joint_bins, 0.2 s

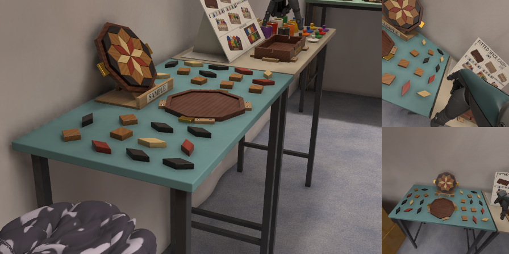R joints 80 84 -94 107 60 -46 42, 515 -393 169, -1 1 -100, 99 -10 -1, 72, tips 15 -12 123, 15 106 124, 6 44 75, -10 40 66, -21 39 60. Torso joints 777. Base. Camera 157 1147 479, 36 -85 -39, -92 -40 1

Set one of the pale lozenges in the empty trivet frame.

127 128 129 128 129 128 127 190 128 128 128 128 128 128 128 128 128 128 128 128 128 128 128 114 128 128 128
